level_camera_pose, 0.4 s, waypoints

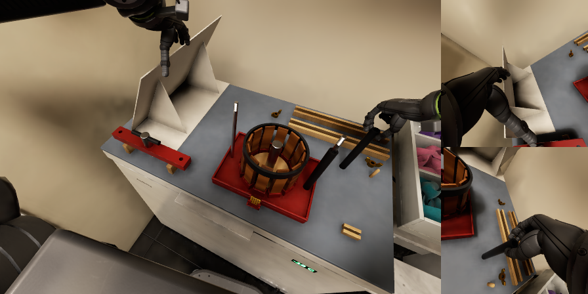R 382 369 332, 0 100 0, -31 0 95, 17, tips 13 24 105, 20 54 105, 5 53 106, -8 34 56, -18 33 50. L -97 233 426, 0 100 2, -21 2 -98, 81, tips 13 26 94, 18 -104 94, 4 -105 96, -11 -105 92, -24 -101 75. Base. Head 17 52. Camera 546, 0 79 61, 100 0 0
R595592333500600500469500595017t500500500i500500500m500500500r500500500l500500500 L476558356500600502479502402081t500500500i500500500m500500500r500500500l500500500 B500500500 E500500

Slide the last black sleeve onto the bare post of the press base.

R595592333500600500469500595000t500506498i499496499m500496499r500499499 E499500
